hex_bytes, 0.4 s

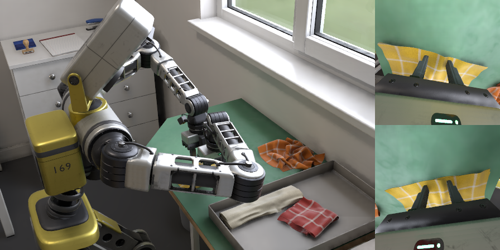R 47 860 1147, -5 99 10, -89 0 -46, 46. L 6 860 1223, 5 99 -9, 89 0 45, 45. Base. Camera 875, -3 50 86, 100 5 0

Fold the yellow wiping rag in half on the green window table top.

7FE7FE801800800800B127FE7FD801800800800B0B800800800
